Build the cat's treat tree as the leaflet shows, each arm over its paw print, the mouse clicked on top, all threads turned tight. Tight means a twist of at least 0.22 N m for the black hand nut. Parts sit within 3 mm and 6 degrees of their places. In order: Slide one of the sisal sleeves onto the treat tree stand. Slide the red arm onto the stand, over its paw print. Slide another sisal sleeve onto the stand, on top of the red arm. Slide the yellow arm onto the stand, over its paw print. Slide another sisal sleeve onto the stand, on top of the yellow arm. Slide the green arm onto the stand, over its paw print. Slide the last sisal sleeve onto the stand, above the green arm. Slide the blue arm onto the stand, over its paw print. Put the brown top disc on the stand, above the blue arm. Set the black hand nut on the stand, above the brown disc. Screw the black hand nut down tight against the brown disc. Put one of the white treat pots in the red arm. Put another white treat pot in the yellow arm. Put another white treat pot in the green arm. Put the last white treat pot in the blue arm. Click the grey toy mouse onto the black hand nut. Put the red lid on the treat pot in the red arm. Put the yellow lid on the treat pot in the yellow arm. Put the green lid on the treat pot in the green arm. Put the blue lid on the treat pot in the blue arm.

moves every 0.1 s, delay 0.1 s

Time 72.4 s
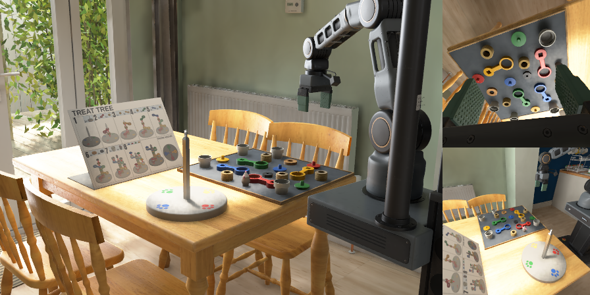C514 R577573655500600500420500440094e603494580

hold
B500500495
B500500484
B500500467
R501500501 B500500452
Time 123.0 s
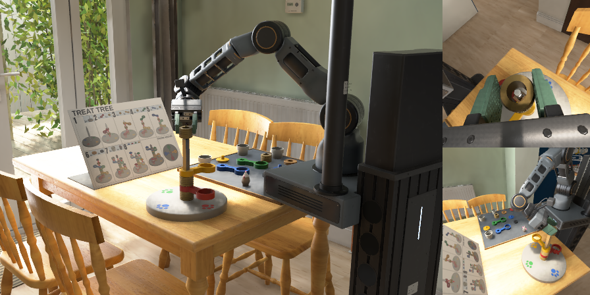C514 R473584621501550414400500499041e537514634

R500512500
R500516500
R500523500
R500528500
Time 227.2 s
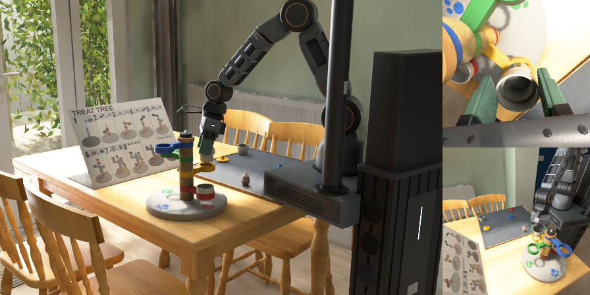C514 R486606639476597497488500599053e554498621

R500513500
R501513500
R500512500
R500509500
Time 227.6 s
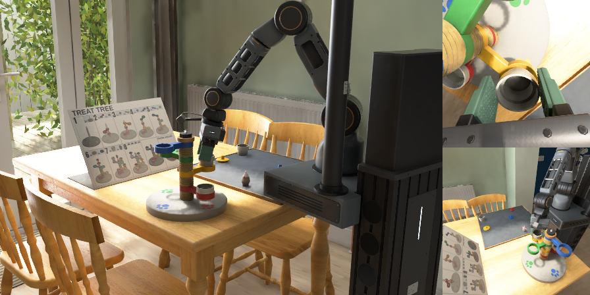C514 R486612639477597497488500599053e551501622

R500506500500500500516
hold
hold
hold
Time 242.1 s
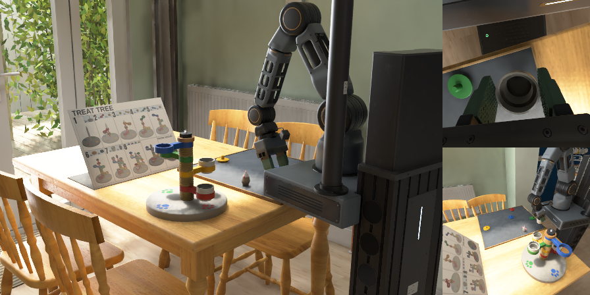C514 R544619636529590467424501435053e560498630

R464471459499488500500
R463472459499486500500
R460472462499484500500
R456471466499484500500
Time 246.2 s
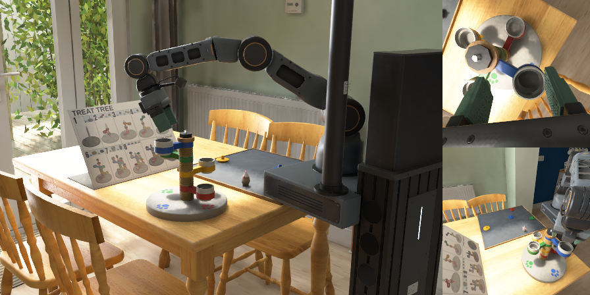C514 R462579616542590492482500402069e525522614

R514511547502529506500
R514520548504538508500
R517524548506542509500
R520525547508543509500
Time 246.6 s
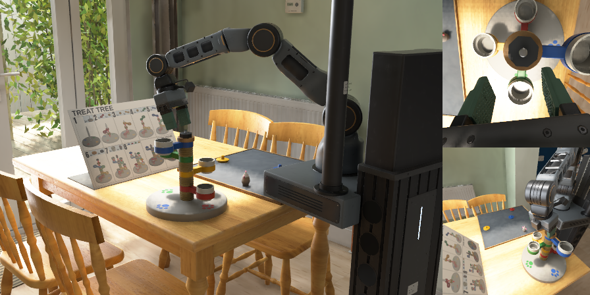C514 R469586637523595480434500425053e535513625

R526526544509543507500
R531527540510542505500
R538528535511543503500
R543527529511542501500
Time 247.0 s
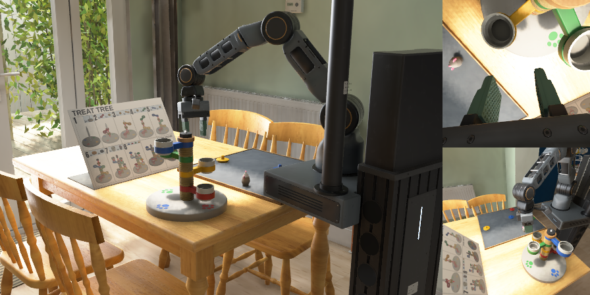C514 R483599655503599486401500483046e547505630

R547526523510538500500
R550526518509531499500
R552526514506520499500
R551528512503510499500
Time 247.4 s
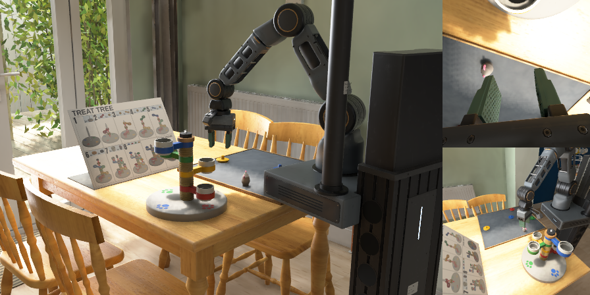C514 R505611664499600498405500530046e555501631

R545531510
R536533508501500499500
R523529505
R510520503
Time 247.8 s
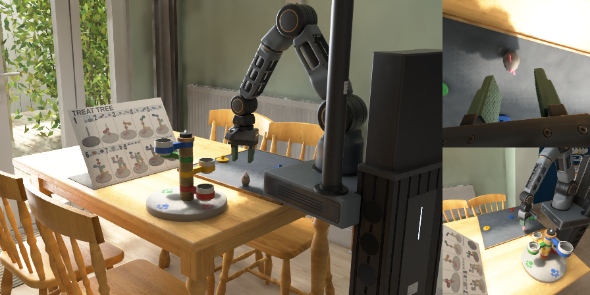C514 R521624667500600499406500533046e556503638

R503511501
R501503500500500500500
hold
hold
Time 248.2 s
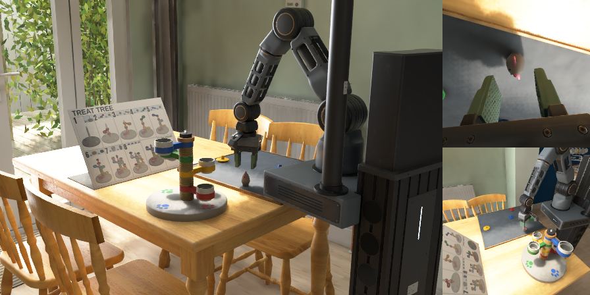C514 R522627668500600500406500533046e555504639

R500509499500498500500
R500519499500497500500
R499524500500498500500
R499525500
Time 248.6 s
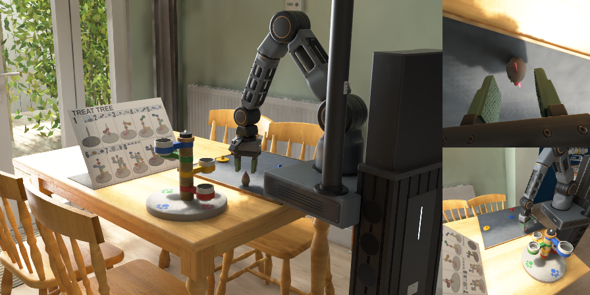C514 R522632667500600499405500530046e552506641

R500523500
R500519500
R501511500
hold
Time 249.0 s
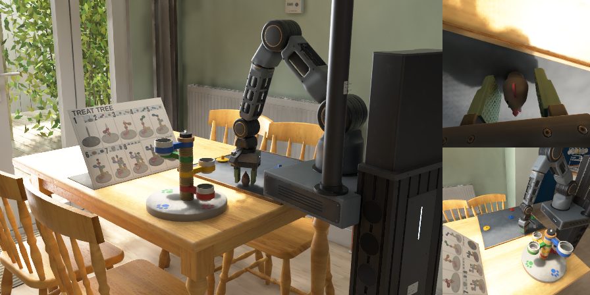C514 R522642667500600499405500530046e546513646

R500500500
R500500500500500500473
hold
hold
hold
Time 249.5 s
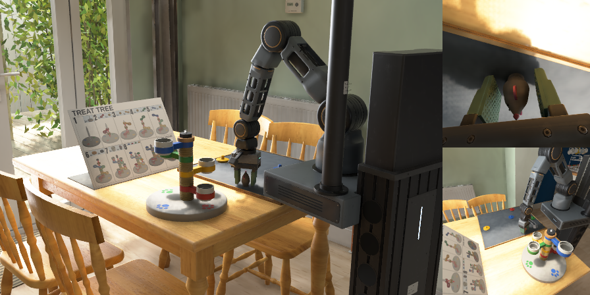C514 R522642667500600499405500530042e546514646

hold
hold
hold
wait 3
R499490499
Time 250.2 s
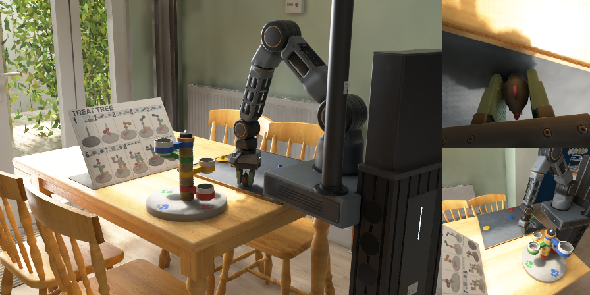C514 R522642667500600499405500530030e546513646

R496479497
R489467490500501500500
R481458483500503500500
R474454477500506500500
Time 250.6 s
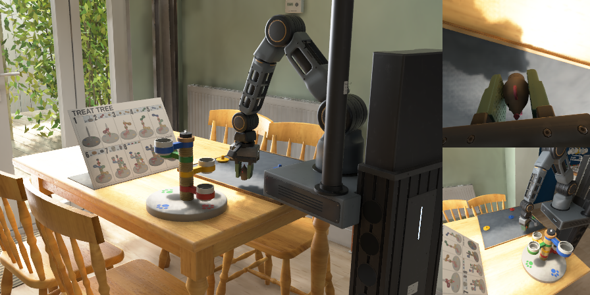C514 R518631664500600500405500531030e551505637

R469454473499509500500
R467456471499512500500
R467457470499513500500
R466456470499512500500
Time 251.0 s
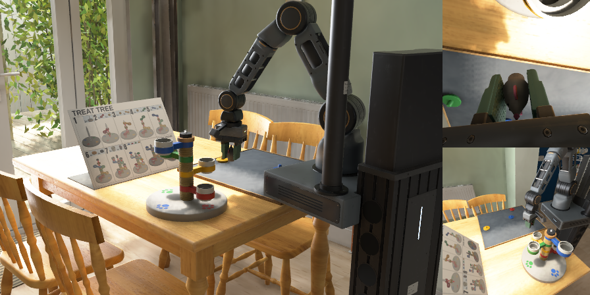C514 R505611652500600500411500545030e557498624

R465457470499512500500
R466458470500513500500
R466457470500512500500
R466457470499511500500
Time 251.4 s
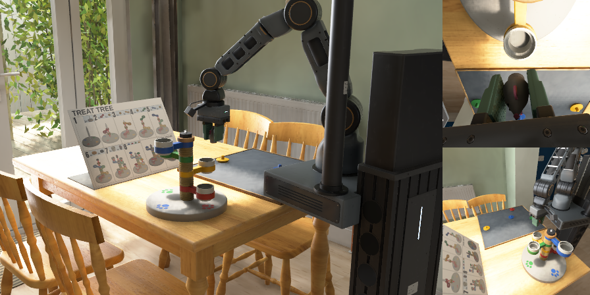C514 R490592639500600501421500561030e559496617

R466460471499509500500
R469470473500506500500
R474482477500503500500
R483498486
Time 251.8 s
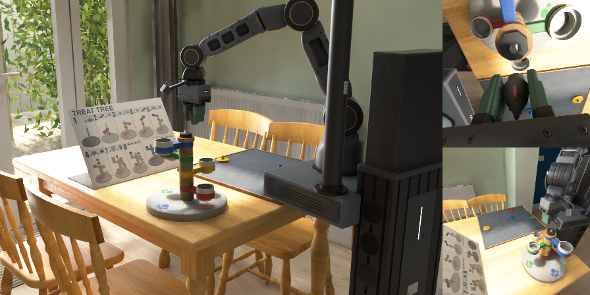C514 R476576627500600501428500570030e554498614

R492509493
R497508497
hold
hold
